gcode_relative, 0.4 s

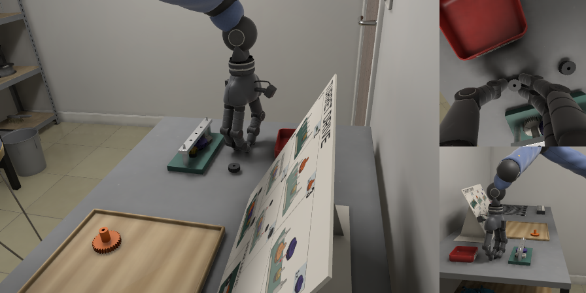R 859 19 843, 1 -1 -100, -67 -74 0, 20, tips 0 -21 177, 15 21 178, -15 22 178. Base. Camera 795 -805 1282, -1 88 -48, 100 -4 -8

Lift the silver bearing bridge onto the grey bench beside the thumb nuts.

G91 G1 X-0.2 Y0.3 Z1.3 A0.0 B0.0 C0.0 S36.2
M100 (thumb) 0.0 -9.1 -1.1
M100 (index) 0.0 3.8 0.1
M100 (middle) 0.0 5.5 -1.2
